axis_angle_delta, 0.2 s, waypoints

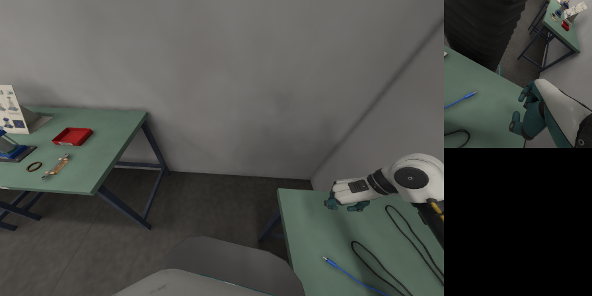R 333 -335 172, -4 -24 -97, -3 97 -24, 12, tips 17 28 107, 17 67 108, 6 44 74, -10 40 67, -21 39 60. Base. Head 12 48. Camera 68 11 682, 66 14 -74, 21 -98 0

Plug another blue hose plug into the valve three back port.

position: -5.2 -0.1 -3.1; rotation: 0.42 -0.02 0.91 33.2; thumb: 0.0 -0.1 0.0; index: 0.0 0.0 0.0; middle: 0.0 0.0 -0.1; ring: 0.0 0.0 0.0; little: 0.0 0.0 0.0
base: 0.0 0.0 0.1
head: -0.2 0.0
